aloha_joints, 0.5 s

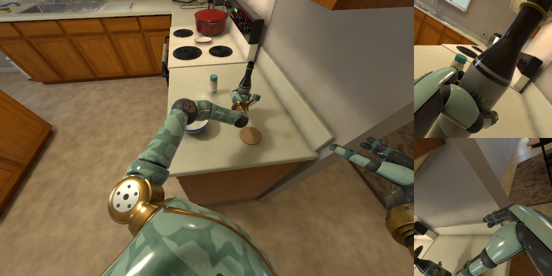R joints 167 57 57 143 70 55 -6, 378 -86 1215, 55 80 -25, 78 -59 -21, 81, tips 13 -10 103, 18 89 104, 3 90 105. L joints 100 23 51 73 21 68 19, 635 226 1027, 96 -13 -24, -14 -99 -1, 16, tips 12 -19 102, 17 -50 102, 1 -45 103. Torso joints 697. Camera 116 44 1427, 45 35 -82, 61 -79 0
[1.741, 0.406, 0.895, 1.271, 0.370, 1.189, 0.329, 0.20, 0.012, -0.019, 0.102, 0.017, -0.050, 0.102, 0.001, -0.045, 0.103, 2.912, 0.994, 0.996, 2.500, 1.215, 0.953, -0.101, 1.00, 0.013, -0.010, 0.103, 0.018, 0.089, 0.104, 0.003, 0.090, 0.105, 0.697]

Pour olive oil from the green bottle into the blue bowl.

[1.824, 0.478, 0.933, 1.406, 0.391, 1.246, 0.264, 0.02, 0.015, -0.048, 0.093, 0.017, -0.038, 0.098, 0.004, -0.036, 0.098, 2.909, 0.993, 0.994, 2.497, 1.213, 0.951, -0.103, 1.00, 0.013, -0.010, 0.103, 0.018, 0.089, 0.104, 0.003, 0.090, 0.105, 0.697]
